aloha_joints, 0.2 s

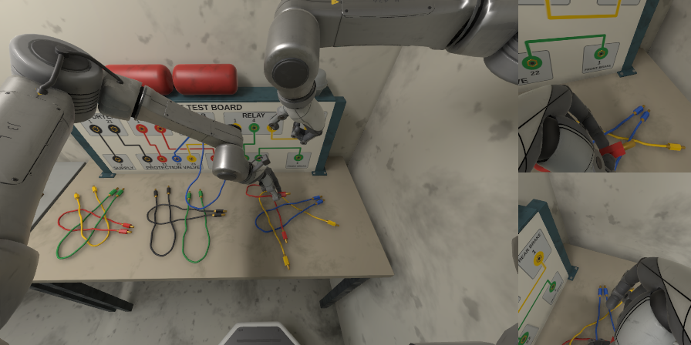R joints 102 50 -77 110 -95 99 3, 555 -81 403, 44 36 -82, 1 -92 -40, 36, tips 13 14 126, 16 86 127, 7 47 80, -11 44 71. L joints 95 36 -112 99 -111 18 -70, 529 -74 165, -36 -57 -74, -93 15 34, 0, tips 18 -40 123, 19 -62 124, 7 -49 68, -11 -47 60. Torso joints 824. Base. Head -1 47. Camera 137 -2 702, 68 -1 -74, -1 -100 0
[1.663, 0.635, -1.949, 1.727, -1.940, 0.306, -1.227, 0.00, 0.018, -0.040, 0.123, 0.019, -0.062, 0.124, 0.007, -0.049, 0.068, -0.011, -0.047, 0.060, 1.774, 0.866, -1.349, 1.921, -1.651, 1.733, 0.048, 0.35, 0.013, 0.014, 0.126, 0.016, 0.086, 0.127, 0.007, 0.047, 0.080, -0.011, 0.044, 0.071, 0.824, 0.000, 0.000, 0.000, -0.011, 0.821]

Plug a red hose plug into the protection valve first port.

[1.662, 0.697, -1.928, 1.749, -1.902, 0.367, -1.121, 0.00, 0.022, -0.072, 0.104, 0.026, -0.032, 0.102, 0.007, -0.049, 0.068, -0.011, -0.046, 0.060, 1.774, 0.865, -1.350, 1.921, -1.652, 1.734, 0.048, 0.35, 0.013, 0.015, 0.126, 0.016, 0.087, 0.127, 0.007, 0.047, 0.080, -0.011, 0.044, 0.071, 0.824, 0.000, 0.000, 0.000, -0.011, 0.821]
